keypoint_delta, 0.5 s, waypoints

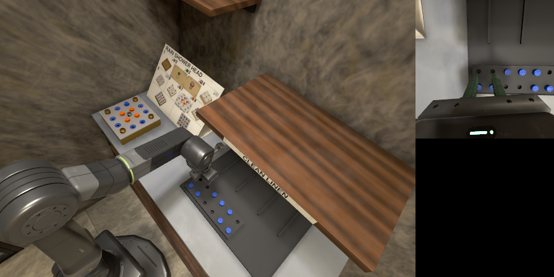R 54 715 357, 15 98 16, 72 0 -69, 30. Base. Camera 803, 8 79 60, 100 -10 0

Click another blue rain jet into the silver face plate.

R548514451507500501501500495 B500500500
